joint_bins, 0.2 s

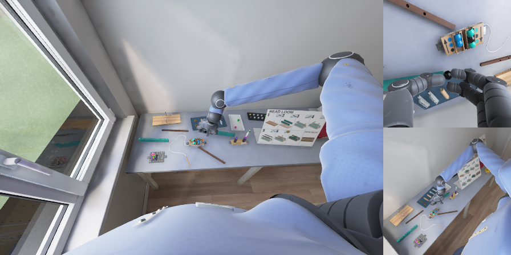R joints 88 40 -116 119 -59 -31 98, 668 -162 87, 30 5 -95, 38 91 17, 6, tips 0 -16 158, 15 16 161, -15 10 158. Torso joints 718. Camera 131 -13 844, 61 -5 -79, -9 -100 0

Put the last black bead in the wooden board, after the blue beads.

123 117 131 127 124 131 148 0 128 128 128 128 128 128 128 127 128 130
